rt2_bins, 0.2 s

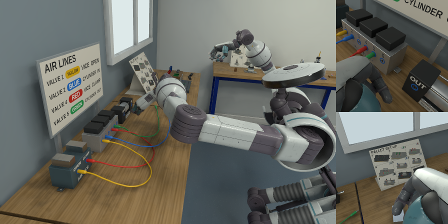R 553 -473 331, 32 52 -79, 86 -52 1, 8, tips 24 38 133, 26 78 135, 9 55 93. L 907 -27 93, 42 -47 -78, -45 -85 26, 7, tips 24 -38 133, 26 -78 135, 9 -54 92. Base. Camera 424 1130 657, 24 -88 -41, -96 -28 5

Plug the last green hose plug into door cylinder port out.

0 128 128 128 128 128 128 238 128 128 128 128 128 128 128 128 128 120 91 126 136 120 102 238 128 128 128 128 128 128 128 128 128 128 128 128
